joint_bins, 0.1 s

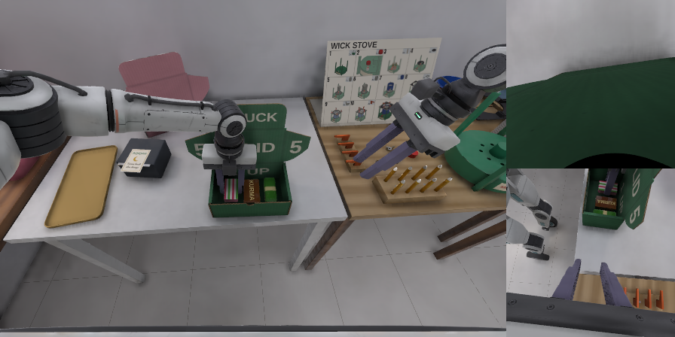R joints 92 64 -97 95 113 -73 -65, 469 -269 172, -1 42 -91, 100 2 0, 40. L joints 87 12 -113 76 92 -70 66, 495 65 34, -1 6 -100, 4 -100 -6, 42. Torso joints 387. Base. Head 0 52. Camera 146 0 570, 62 0 -78, 0 -100 0

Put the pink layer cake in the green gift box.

128 128 128 128 128 128 128 79 128 128 128 127 128 128 128 95 128 128 128 128 128 128
